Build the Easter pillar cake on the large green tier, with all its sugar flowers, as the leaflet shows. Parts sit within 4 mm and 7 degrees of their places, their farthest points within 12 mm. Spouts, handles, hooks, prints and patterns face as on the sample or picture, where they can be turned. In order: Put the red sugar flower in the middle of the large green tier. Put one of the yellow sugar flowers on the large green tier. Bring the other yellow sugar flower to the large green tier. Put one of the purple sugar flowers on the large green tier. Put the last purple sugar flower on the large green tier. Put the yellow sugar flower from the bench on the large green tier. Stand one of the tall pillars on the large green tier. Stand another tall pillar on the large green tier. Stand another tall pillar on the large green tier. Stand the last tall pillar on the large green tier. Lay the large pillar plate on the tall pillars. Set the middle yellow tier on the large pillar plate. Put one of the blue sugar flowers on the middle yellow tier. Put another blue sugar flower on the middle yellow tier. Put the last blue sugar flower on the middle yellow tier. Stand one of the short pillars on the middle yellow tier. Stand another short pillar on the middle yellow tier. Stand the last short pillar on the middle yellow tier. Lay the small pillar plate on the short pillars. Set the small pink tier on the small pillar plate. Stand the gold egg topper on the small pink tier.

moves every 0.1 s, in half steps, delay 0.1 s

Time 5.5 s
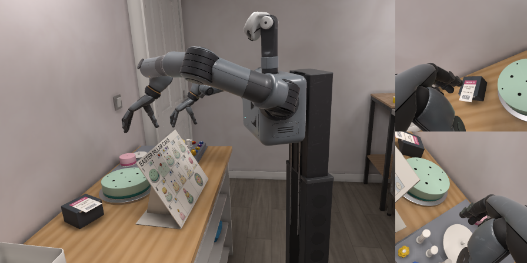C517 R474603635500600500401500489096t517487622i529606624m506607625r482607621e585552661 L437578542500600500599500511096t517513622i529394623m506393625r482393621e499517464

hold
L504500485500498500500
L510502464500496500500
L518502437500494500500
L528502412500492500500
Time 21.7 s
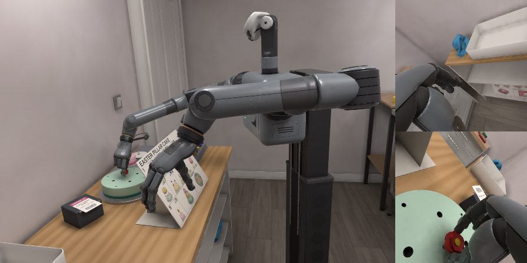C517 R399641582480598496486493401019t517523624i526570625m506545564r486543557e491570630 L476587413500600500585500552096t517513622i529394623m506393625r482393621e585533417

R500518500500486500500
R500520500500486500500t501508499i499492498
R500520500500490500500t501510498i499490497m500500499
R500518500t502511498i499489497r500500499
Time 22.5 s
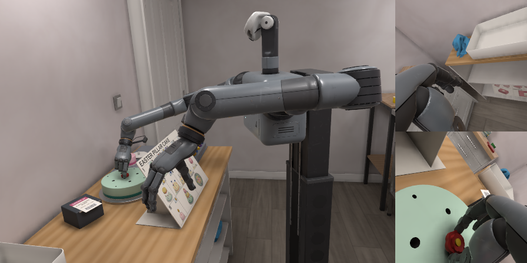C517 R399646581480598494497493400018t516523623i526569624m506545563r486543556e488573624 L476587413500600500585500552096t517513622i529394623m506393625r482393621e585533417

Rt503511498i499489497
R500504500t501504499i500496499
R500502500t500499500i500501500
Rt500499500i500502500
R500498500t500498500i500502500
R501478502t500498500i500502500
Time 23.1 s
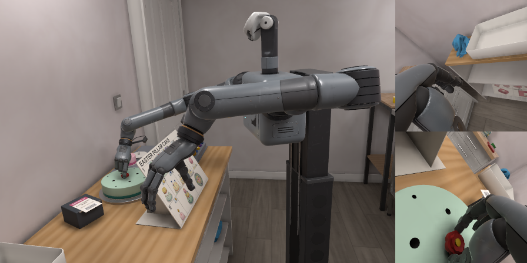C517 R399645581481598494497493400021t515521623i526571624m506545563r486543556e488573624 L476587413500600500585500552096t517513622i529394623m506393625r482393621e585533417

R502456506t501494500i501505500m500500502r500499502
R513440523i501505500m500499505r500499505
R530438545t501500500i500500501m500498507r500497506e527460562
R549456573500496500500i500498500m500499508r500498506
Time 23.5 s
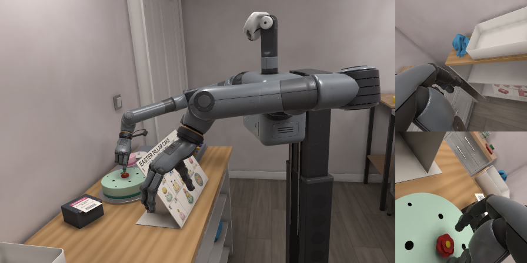C517 R401636585480598494497493400028t516516623i526576624m506544567r487541559e490569629 L476587412500600500585500552096t517513622i529394623m506393625r482393621e585533417

R563480595499492498500m500500506r500499505
R568500606499492498500i500499500m500501504r500500504
R568506606499492498500
R573510603499492498500m500500501
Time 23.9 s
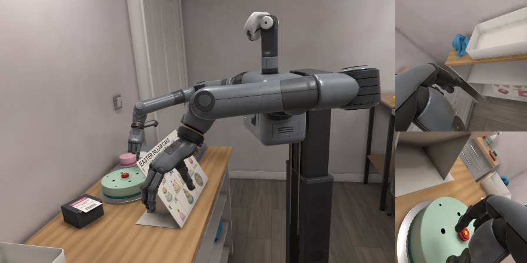C517 R415632605480598493502493400023t517519623i526573625m506544574r487540566e502564645 L476587413500600500585500552096t517513622i529394623m506393625r482393621e585533417

R577510597499492498500m500500501e559470545
R588510585499492498500e565464543
R602508569500490500500e571458541
R615510543502488499500
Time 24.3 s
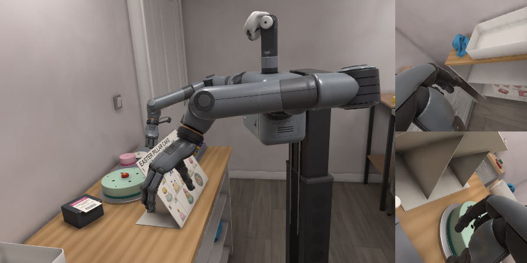C517 R436634626481598492509493401023t517519623i526573625m506544575r487540566e520555658 L476587413500600500585500552096t517513622i529394623m506393625r482393621e585533417

R618506515499488498500
R616510487499488498500
R609514468499488498500
R589524467499490498500
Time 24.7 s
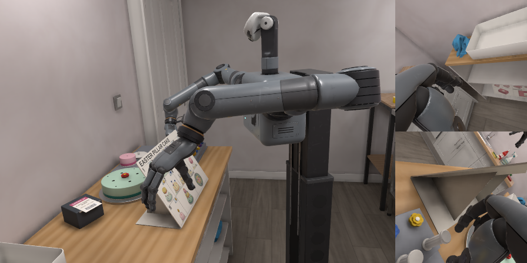C517 R461636625482598490518493402023t517519623i526573625m506544575r487540566e534543662 L476587413500600500585500552096t517513622i529394623m506393625r482393621e585533417

R563536475499494498500
R536544486
R517544493
R505526497
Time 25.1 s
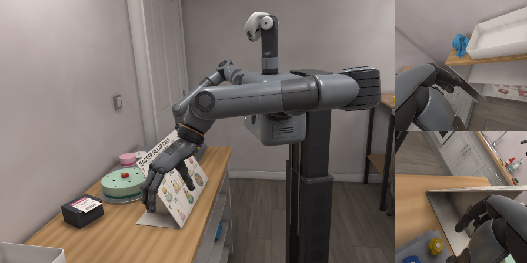C517 R470644622482598489521493402023t517519623i526573625m506544575r487540566e536541662 L476587413500600500585500552096t517513622i529394623m506393625r482393621e585533417

R502508499
hold
hold
R503514501
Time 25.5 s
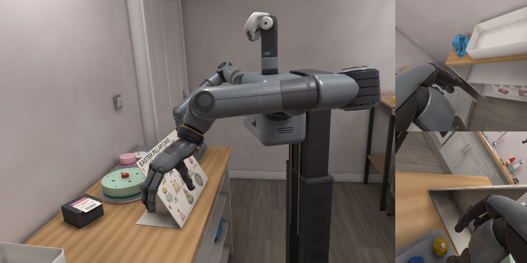C517 R471646621483598489521493402023t517519623i526573625m506544575r487540566e536543663 L476587413500600500585500552096t517513622i529394623m506393625r482393621e585533417

R506528501
R506534501
R503532501t500502500i500497500
R500526500t500508500i499491500
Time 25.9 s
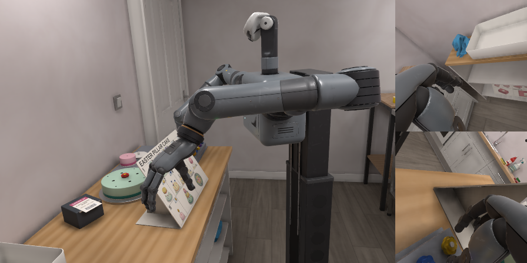C517 R472652621483598489521493402023t517519623i526573625m506544575r487540566e535546663 L476587413500600500585500552096t517513622i529394623m506393625r482393621e585533417

R500518500t500511500i499488500
R500508500t500511500i499492500
Rt500506500i500498499
Rt501503499i499493498m500500499
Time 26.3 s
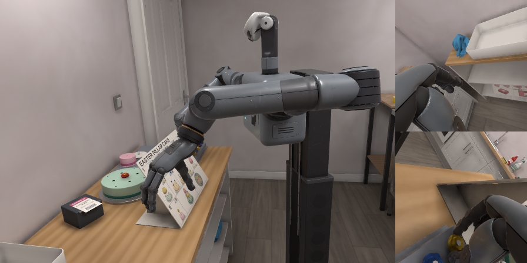C517 R472655621482598489521493402012t516526624i525566626m506544575r487540566e534549663 L476587413500600500585500552096t517513622i529394623m506393625r482393621e585533417

Rt502508497i499487495m500500497r500500497
Rt503513496i499482494
Ri499484494m500500497r500500497
R500498500t503515496i499484495m500500497r500500497
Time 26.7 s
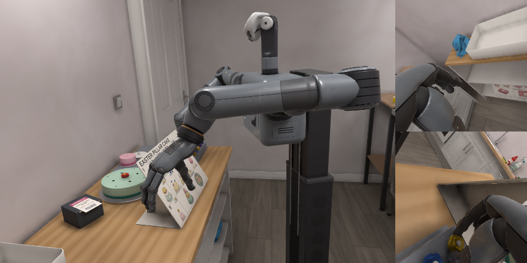C517 R472655621483598489521493402011t516526623i525564625m506544572r487540564e534549663 L476587413500600500585500552096t517513622i529394623m506393625r482393621e585533417

R500482500t503513497i499487496m500500497r500500497
R498458501t502508499i499491498m500500497
R497434502t502506499i499493498m500500497r500500497
R492420503m500500497
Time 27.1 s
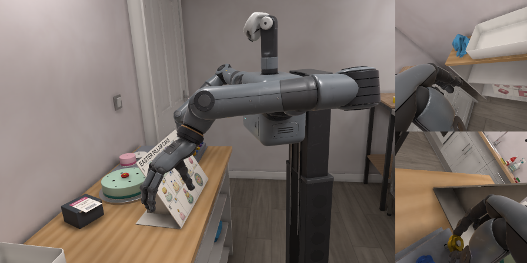C517 R471649621483598489521493402012t516526623i525564625m506544569r487540561e535546663 L476587413500600500585500552096t517513622i529394623m506393625r482393621e585533417

R475412509t502508499i499492498m500500497r500501498
R453416517500502500500t502510498i499490497m500500497
R426444526500504500500t502512498i499489497r500501499
R401474525500506500500t502513497i499487496m500501498r500501499e454548500
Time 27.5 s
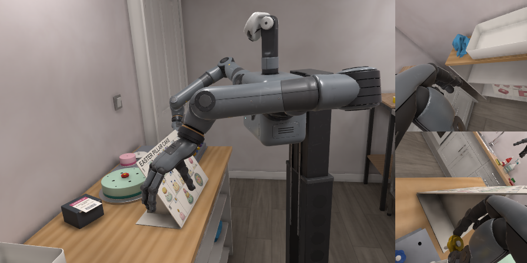C517 R464631624482598490520494402012t516526624i525564625m506544565r487541558e537537662 L476587413500600500585500552096t517513622i529394623m506393625r482393621e585533417

R386494509500506500500t503514496i499486495
R379500485500504500500t502512497i499487496r500501499
R382502461502504499500t503514496i499486495r500501499
R387498446503506501500t503516496i499485495r500501499
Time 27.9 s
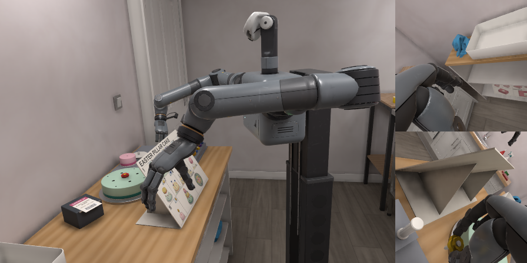C517 R440629624483598490516492402012t516526623i525563625m506545563r487542557e525551660 L476587413500600500585500552096t517513622i529394623m506393625r482393621e585533417

R394498439e414544447
R400502437501504502500e414534437
R414508447t503515496e429526437
R433516458501504502500
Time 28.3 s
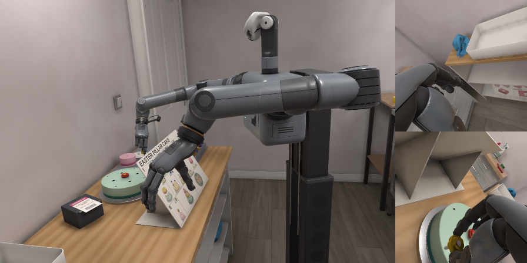C517 R417629611483598491513493401012t516526623i525563625m506545563r486543556e505562648 L476587413500600500585500552096t517513622i529394623m506393625r482393621e585533417

R450524468
R463530477
R476534485
R487536492
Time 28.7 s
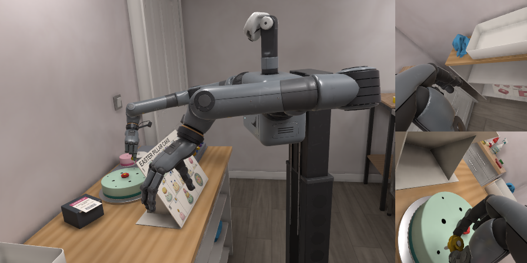C517 R407634605483598491511493401012t515526623i525563625m506545563r486543556e494567636 L476587413500600500585500552096t517513622i529394623m506393625r482393621e585533417

R495522496
R500508500
R501500502
hold
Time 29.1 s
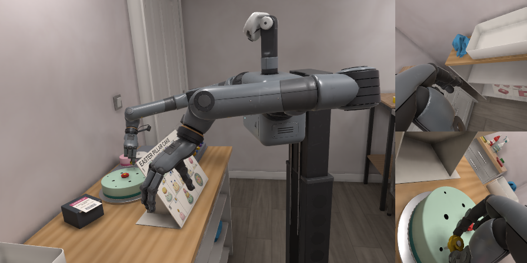C517 R406639605482598491511493401012t515526623i525563625m506545563r486543556e492570633 L476587413500600500585500552096t517513622i529394623m506393625r482393621e585533417

hold
hold
R502506499501500502500
R503512501
R503512501
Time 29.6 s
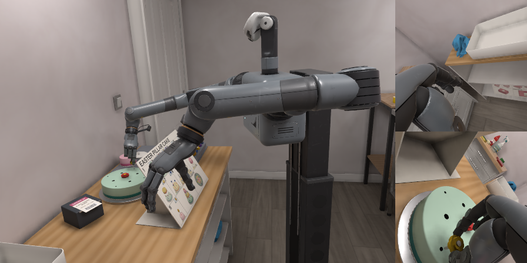C517 R406639605482598492511494401012t515526623i525563625m506545563r486543556e493570633 L476587413500600500585500552096t517513622i529394623m506393625r482393621e585533417

R502510499
R500506500
hold
hold
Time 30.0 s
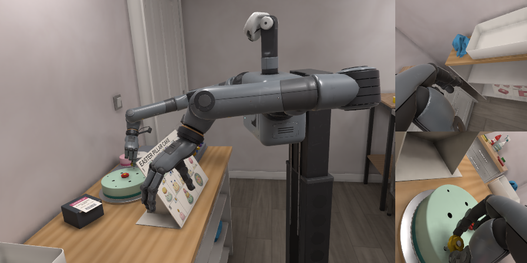C517 R406641605482598492511494401012t515526623i525563625m506545563r486543556e493571633 L476587413500600500585500552096t517513622i529394623m506393625r482393621e585533417

Rt505515496
R500500500500498500500
R500504500501492502500
R500508500501486502500
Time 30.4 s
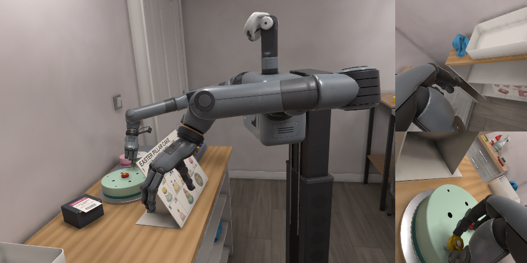C517 R406641605482598492512494401012t517526623i525563625m506545563r486543556e492571632 L476587413500600500585500552096t517513622i529394623m506393625r482393621e585533417

R498512501500480500500
R497514502500476500500
R492510503501480502500
R497512499500484500500e467496411
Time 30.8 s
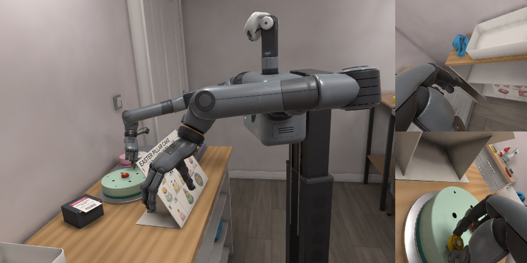C517 R406643605482598489526494404012t517526623i525564625m506545563r486543556e487572623 L476587413500600500585500552096t517513622i529394623m506393625r482393621e585533417

R503514498t502515496e477506433
R506520498e496516469
R503516501e502514492
R501508502t501511497i499488496e501508497
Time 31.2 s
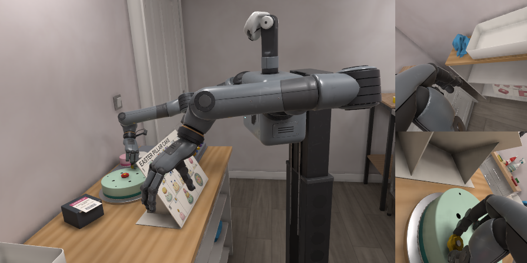C517 R406645604483598488533494406012t517527623i525564625m506545563r486543556e483573611 L476587413500600500585500552096t517513622i529394623m506393625r482393621e585532417

R498500501t501504499i500496499e502506503
R498498501t501499500i500501500e506508508
Rt501499500e504504507
R498496501t501498500i500502500
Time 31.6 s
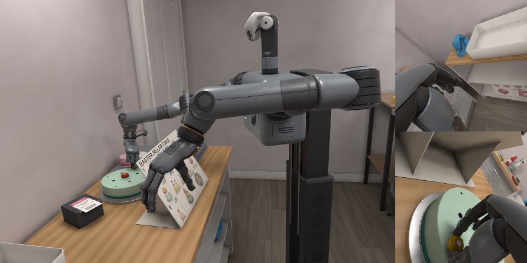C517 R406646604483598488533494406013t516525623i525564625m506545563r486543556e484574611 L476587413500600500585500552096t517513622i529394623m506393625r482393621e585533417

R499480503t500498500i500502500
R503464505t500495500i500507500m500500502r500499502
R523462523t500495500i501507499m500499505r500499505
R545468542500502500500i501506500m500500506r500497506e558528594
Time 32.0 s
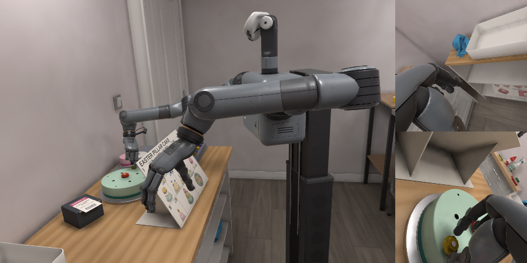C517 R406642605483598488533494406017t517523623i525568625m506545564r486542557e487577618 L476587413500600500585500552096t517513622i529394623m506393625r482393621e585533417

R567482564i500502500m500500506r500498506e578522602
R580492576497504499500m500500506r500499505
R584496583r500500504
R586496585499504498500m500499504
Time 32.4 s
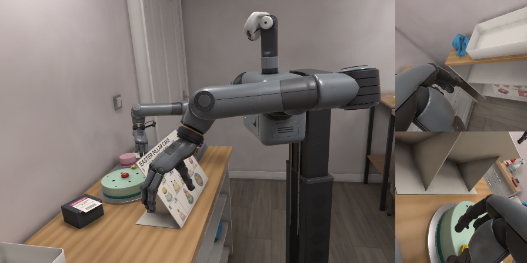C517 R419637618483598489531495405024t517519623i526573625m506545571r487540564e503582639 L476587413500600500585500552096t517513622i529394623m506393625r482393621e585532417

R584496583499504498500
R584496583499504498500
R586496585e579472550
R586496585499502498500
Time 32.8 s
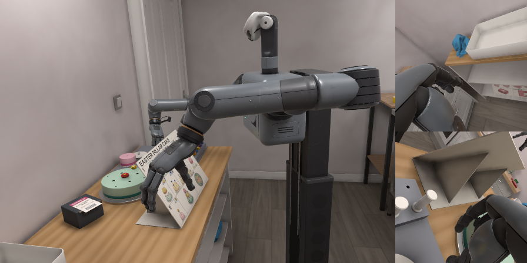C517 R438636636483598489528494404023t517519623i526573625m506544575r487540566e522581653 L476587413500600500585500552096t517513622i529394623m506393625r482393621e585532417

R586496585499504498500
R584496583499504498500
R584496583499504498500
R584498583499504498500
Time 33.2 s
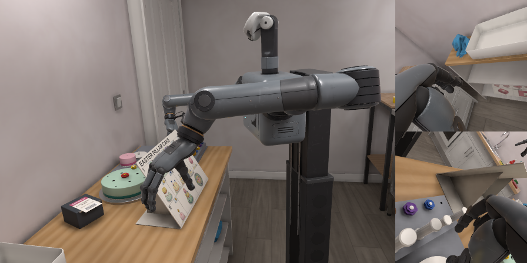C517 R456635654482598489525494403023t517519623i526573625m506544575r487540566e538574662 L476587413500600500585500552096t517513622i529394623m506393625r482393621e585533417

R584500583500504500500
R579502579500504500500e547472509
R569508567499504498500e532480505
R557516556501504497500
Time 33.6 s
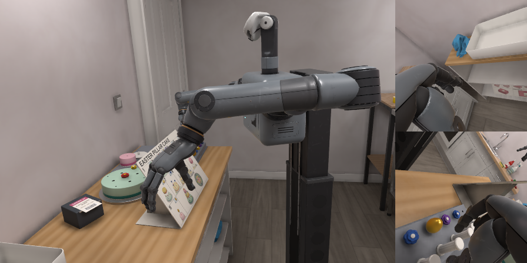C517 R475635672482598489522493403023t517519623i526573625m506544575r487540566e551568665 L476587413500600500585500552096t517513622i529394623m506393625r482393621e585533417

R546532547
R537542538
R526546524
R512542511
